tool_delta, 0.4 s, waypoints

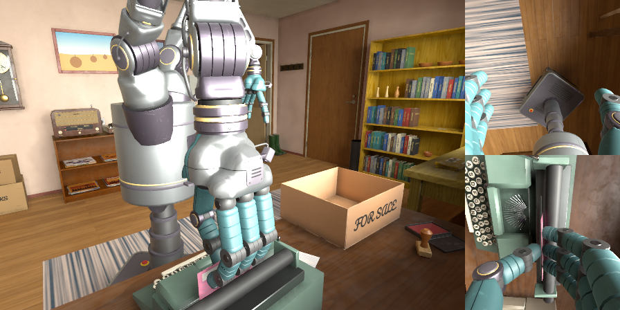R -17 296 420, 1 100 0, 67 0 -74, 0, tips 0 -16 231, 37 10 234, 0 11 234, -37 11 234. L 121 162 1566, 0 100 0, 48 0 -88, 202, tips 0 120 232, 37 -117 234, 0 -117 234, -37 -117 234. Camera 495, 0 24 97, 100 2 0

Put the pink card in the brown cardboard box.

R500500479500499501500t500507497i500496498m500496498r500497499 L500500500500500501500
